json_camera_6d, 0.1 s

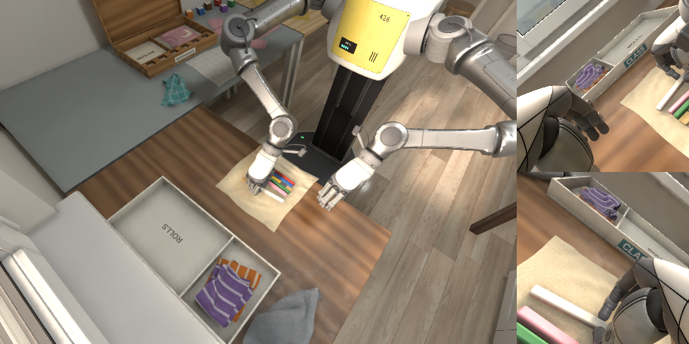R 8 57 887, -6 56 83, -62 63 -47, 2, tips 17 37 123, 19 63 125, 7 47 80, -11 43 71. L 221 69 779, -13 60 79, 77 -44 46, 60, tips 12 -12 134, 25 -88 135, 6 -89 135, -12 -90 131. Base. Camera 774, 6 -56 -83
{"right": {"position": [0.008, 0.057, 0.887], "rotation": [0.784, 0.541, -0.305, -0.618, 0.630, -0.471], "gripper": 0.002, "thumb": [0.017, 0.037, 0.123], "index": [0.019, 0.063, 0.125], "middle": [0.007, 0.047, 0.080], "ring": [-0.011, 0.043, 0.071]}, "left": {"position": [0.221, 0.069, 0.779], "rotation": [-0.622, -0.670, 0.406, 0.772, -0.439, 0.459], "gripper": 0.060, "thumb": [0.012, -0.012, 0.134], "index": [0.025, -0.088, 0.135], "middle": [0.006, -0.089, 0.135], "ring": [-0.012, -0.090, 0.131]}, "base": [0.000, 0.000, 0.000]}

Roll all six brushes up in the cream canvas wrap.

{"right": {"position": [0.008, 0.058, 0.888], "rotation": [0.784, 0.540, -0.306, -0.618, 0.628, -0.473], "gripper": 0.000, "thumb": [0.017, 0.041, 0.121], "index": [0.019, 0.060, 0.122], "middle": [0.007, 0.047, 0.079], "ring": [-0.011, 0.043, 0.071]}, "left": {"position": [0.221, 0.069, 0.779], "rotation": [-0.622, -0.670, 0.406, 0.772, -0.439, 0.459], "gripper": 0.059, "thumb": [0.012, -0.012, 0.134], "index": [0.025, -0.088, 0.135], "middle": [0.007, -0.089, 0.135], "ring": [-0.012, -0.089, 0.131]}, "base": [0.000, 0.000, 0.000]}
